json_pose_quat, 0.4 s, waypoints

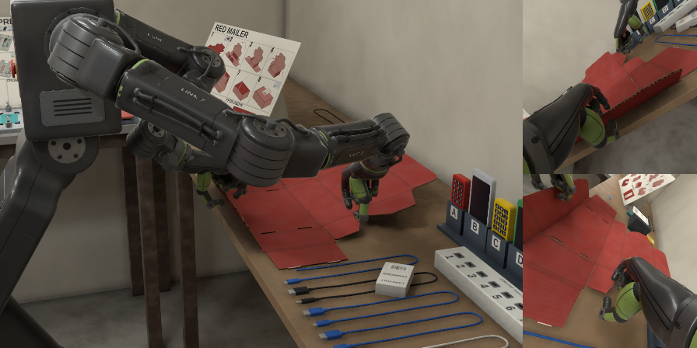R 533 -173 853, -1 0 -100, 8 100 0, 22, tips 17 21 106, 17 72 107, 6 44 74, -10 40 66, -21 39 60. L 323 -18 845, 32 -1 -95, -95 1 -32, 11, tips 18 -29 107, 18 -64 107, 7 -45 69, -10 -40 61, -22 -40 55. Base. Camera -49 -1480 1471, 27 90 -35, 96 -29 -1
{"right": {"position": [0.533, -0.173, 0.853], "rotation": [0.005, -0.039, -0.999, 0.002], "gripper": 0.022, "thumb": [0.017, 0.021, 0.106], "index": [0.017, 0.072, 0.107], "middle": [0.006, 0.044, 0.074], "ring": [-0.010, 0.040, 0.066], "little": [-0.021, 0.039, 0.060]}, "left": {"position": [0.323, -0.018, 0.845], "rotation": [0.113, -0.694, 0.701, -0.120], "gripper": 0.011, "thumb": [0.018, -0.029, 0.107], "index": [0.018, -0.064, 0.107], "middle": [0.007, -0.045, 0.069], "ring": [-0.010, -0.040, 0.061], "little": [-0.022, -0.040, 0.055]}, "base": [0.000, 0.000, 0.000]}

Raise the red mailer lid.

{"right": {"ring": [-0.010, 0.040, 0.065]}, "left": {"position": [0.319, -0.018, 0.856], "rotation": [0.111, -0.694, 0.702, -0.115], "gripper": 0.013, "thumb": [0.017, -0.027, 0.107], "index": [0.017, -0.067, 0.107], "middle": [0.006, -0.044, 0.073], "ring": [-0.010, -0.040, 0.065], "little": [-0.022, -0.040, 0.058]}}
